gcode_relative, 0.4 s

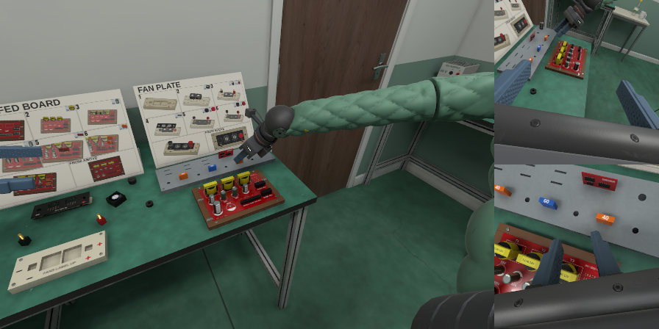R 741 -320 92, 54 31 -78, 49 -87 0, 36. L 634 161 280, 6 -96 -27, -100 -7 4, 110. Base. Camera 139 -39 546, 72 -36 -59, -45 -90 0

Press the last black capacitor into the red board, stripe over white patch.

T1 G91 G1 X62.9 Y-66.1 Z-0.6 A0.1 B0.1 C-2.9 S36.4
T2 G91 G1 X-0.2 Y-0.4 Z0.2
